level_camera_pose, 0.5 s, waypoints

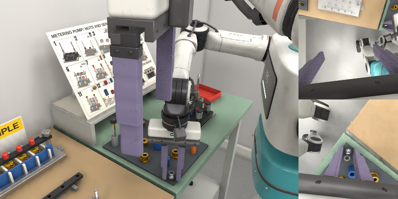R 64 524 543, 0 100 0, -99 0 12, 27. L 2 184 303, 0 100 0, 31 0 95, 128. Base. Camera 549, 0 47 88, 100 0 0
R516631386500600500401500512027 L501546326500600500531500595128 B500500500

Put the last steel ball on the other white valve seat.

R516631386500600500401500512000 B500499500
